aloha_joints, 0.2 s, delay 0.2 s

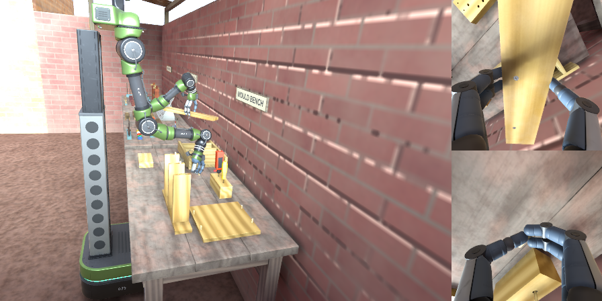R joints -7 5 78 -21 -110 -41, 453 -202 54, 7 9 -99, 70 70 11, 0, tips 0 -7 129, 12 5 129, -12 8 131. L joints -15 10 123 -37 -108 -140, 490 180 349, -3 2 -100, 70 72 -1, 68, tips 0 43 145, 12 -43 146, -12 -43 146. Torso joints 749. Base. Camera 19 -1745 745, 35 88 -31, 94 -34 8
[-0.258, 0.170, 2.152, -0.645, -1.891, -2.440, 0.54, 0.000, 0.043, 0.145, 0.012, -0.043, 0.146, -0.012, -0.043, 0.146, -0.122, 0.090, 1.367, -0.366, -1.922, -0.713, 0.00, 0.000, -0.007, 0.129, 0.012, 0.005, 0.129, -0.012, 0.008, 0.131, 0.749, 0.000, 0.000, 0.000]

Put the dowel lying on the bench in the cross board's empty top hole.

[-0.258, 0.173, 2.152, -0.646, -1.893, -2.442, 0.42, 0.000, 0.007, 0.137, 0.012, -0.011, 0.139, -0.012, -0.011, 0.139, -0.134, 0.006, 1.584, -0.062, -1.915, -0.483, 0.00, 0.000, -0.005, 0.128, 0.012, 0.004, 0.129, -0.012, 0.003, 0.129, 0.749, 0.000, 0.000, 0.000]
